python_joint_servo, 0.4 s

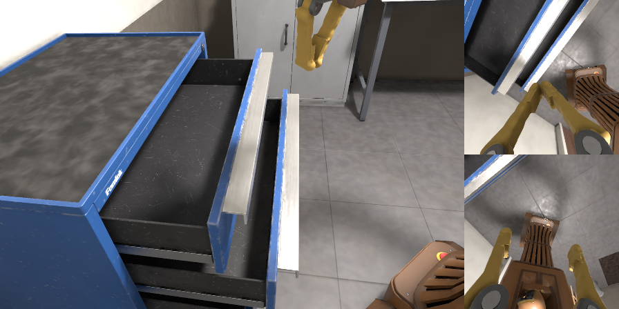R joints 119 1 87 75 118 94 -105, 426 64 996, 0 0 -100, 0 -100 0, 100. L joints 165 9 -29 108 4 -44 -27, 407 442 960, 18 5 -98, 10 -99 -3, 0. Torso joints 250. Camera 116 772 1137, 65 -42 -63, -58 -81 -6
right.servo_j([2.078, 0.016, 1.512, 1.317, 2.058, 1.649, -1.837])
right.gripper.move(0.100)
left.servo_j([2.888, 0.152, -0.509, 1.889, 0.075, -0.766, -0.476])
left.gripper.move(0.000)
torso.move(0.250)

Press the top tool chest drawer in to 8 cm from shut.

right.servo_j([2.078, 0.017, 1.512, 1.318, 2.058, 1.648, -1.837])
left.servo_j([2.726, 0.127, -0.339, 2.053, 0.234, -0.173, -0.319])
